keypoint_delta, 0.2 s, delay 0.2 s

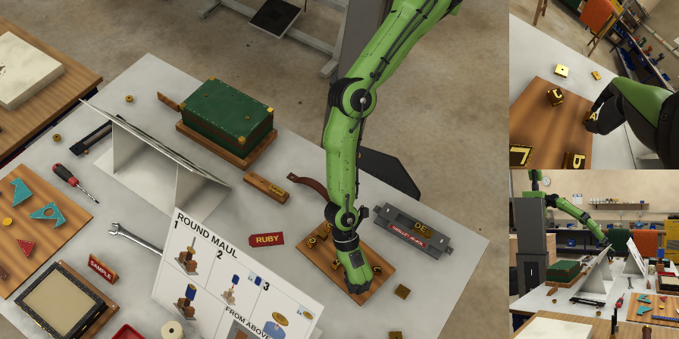R 248 1296 555, -8 99 -7, 48 -2 -88, 12, tips 15 28 125, 15 66 126, 6 44 74, -10 40 66. Base. Camera 2150, -1 81 58, 100 1 0

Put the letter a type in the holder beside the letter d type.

R500502501505500487493500508t500505499i500494499m500500500r500500500 B500500500
